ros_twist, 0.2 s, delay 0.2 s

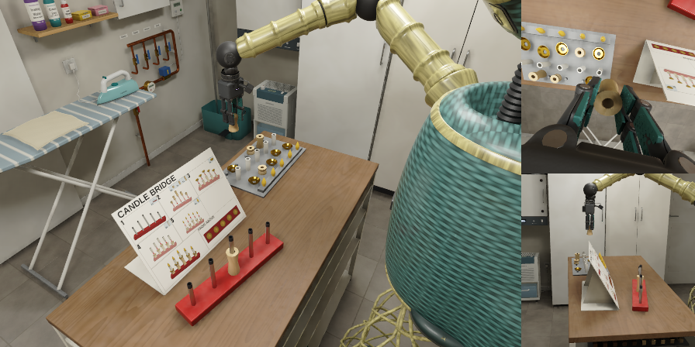R 837 -239 332, 1 -1 -100, 16 99 -1, 34. Base. Camera 142 716 947, 42 -69 -60, -86 -51 -1

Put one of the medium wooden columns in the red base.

twist: {linear: {x: -0.098, y: 0.225, z: -0.003}, angular: {x: -0.03, y: -0.02, z: -0.03}}
gripper: {position: 0.024}
cmd_vel: {linear: {x: 0.000, y: 0.000}, angular: {z: 0.00}}
